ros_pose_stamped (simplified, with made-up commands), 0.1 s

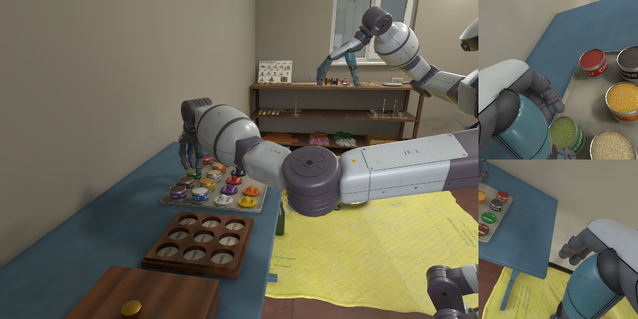R 591 -364 1117, 0 0 -100, 100 0 0, 119, tips 21 -14 152, 30 130 154, 6 130 155. L 1016 87 855, 0 0 -100, -84 54 0, 56, tips 22 -20 153, 34 -96 154, 9 -96 154. Base. Camera 439 960 1265, 39 -85 -35, -91 -40 -2
right_pose: {position: {x: 0.5907, y: -0.3635, z: 1.1172}, orientation: {x: 0.707, y: 0.707, z: 0.000, w: 0.000}}
right_gripper: {position: 0.1190}
right_thumb: {thumb_x: 0.0213, thumb_y: -0.0135, thumb_z: 0.1519}
right_index: {index_x: 0.0300, index_y: 0.1296, index_z: 0.1536}
right_middle: {middle_x: 0.0057, middle_y: 0.1302, middle_z: 0.1545}
left_pose: {position: {x: 1.0157, y: 0.0867, z: 0.8552}, orientation: {x: 0.478, y: -0.878, z: 0.001, w: 0.002}}
left_gripper: {position: 0.0557}
left_thumb: {thumb_x: 0.0216, thumb_y: -0.0200, thumb_z: 0.1533}
left_index: {index_x: 0.0336, index_y: -0.0962, index_z: 0.1544}
left_middle: {middle_x: 0.0086, middle_y: -0.0960, middle_z: 0.1543}
base: {forward: 0.0000, left: 0.0000, turn_left: 0.000}

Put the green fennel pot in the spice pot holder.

right_pose: {position: {x: 0.5907, y: -0.3635, z: 1.1171}, orientation: {x: 0.707, y: 0.707, z: 0.000, w: 0.000}}
left_pose: {position: {x: 1.0152, y: 0.0869, z: 0.8421}, orientation: {x: 0.478, y: -0.878, z: 0.002, w: 0.002}}
left_gripper: {position: 0.0585}
left_thumb: {thumb_x: 0.0216, thumb_y: -0.0179, thumb_z: 0.1531}
left_index: {index_x: 0.0336, index_y: -0.0976, index_z: 0.1543}
left_middle: {middle_x: 0.0087, middle_y: -0.0967, middle_z: 0.1540}
